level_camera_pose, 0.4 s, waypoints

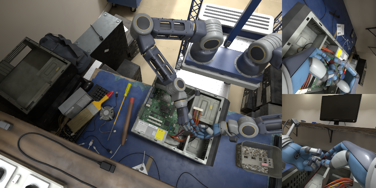R 192 766 115, 57 57 -59, -39 -44 -81, 6, tips 12 25 104, 13 51 106, 5 36 62, -8 34 56. L 195 773 117, -94 -11 31, 24 -87 43, 6, tips 15 -26 90, 15 -51 92, 5 -38 53, -9 -36 47. Camera 959, -6 93 36, 100 7 0
R548692279557557441461456419006t500500500i500500500m500500500r500500500 L549693279406489531524413543006t500500500i500500500m500500500r500500500

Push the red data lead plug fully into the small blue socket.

R548691279557557441461456419000t501509498i501491498m500500498r500500498 L549693279406489531524413543000t500496499i501504498
